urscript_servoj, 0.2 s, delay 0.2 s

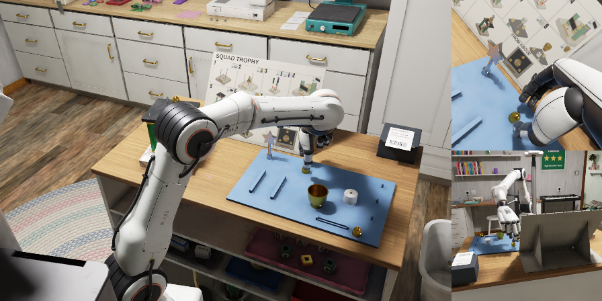R joints 42 23 87 21 57 -82, 615 -355 847, 0 0 -100, 100 9 0, 40, tips 21 36 177, 34 97 178, 9 97 178, -14 57 93, -30 56 85. Torso joints 308. Base. Camera -438 -347 1650, 78 19 -59, 20 -98 -5
servoj([0.7390, 0.3998, 1.5210, 0.3640, 0.9933, -1.4251])
rq_move(180)
set_thumb([0.021, 0.036, 0.177])
set_index([0.034, 0.097, 0.178])
set_middle([0.009, 0.097, 0.178])
set_ring([-0.014, 0.057, 0.093])
set_little([-0.030, 0.056, 0.085])
set_torso([0.308])
set_base([0.000, 0.000, 0.0000])

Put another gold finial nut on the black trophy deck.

servoj([0.7407, 0.4054, 1.5458, 0.3887, 0.9654, -1.4424])
rq_move(197)
set_thumb([0.021, 0.041, 0.177])
set_index([0.034, 0.091, 0.178])
set_middle([0.009, 0.092, 0.178])
set_little([-0.030, 0.056, 0.084])
set_base([0.000, 0.000, -0.0002])
